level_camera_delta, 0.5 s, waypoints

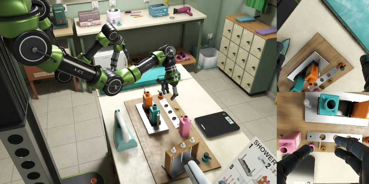R 142 771 1015, -6 100 7, -46 -9 88, 40, tips 0 -29 145, 12 28 146, -12 28 147. L -132 712 1283, 0 100 0, 56 0 83, 126, tips 0 75 145, 12 -74 147, -12 -74 147. Base. Camera 1006, -2 59 81, 100 3 0

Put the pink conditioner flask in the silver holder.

R580514419499505499501t500500501i500500500m500500500 L500500500 B500500500
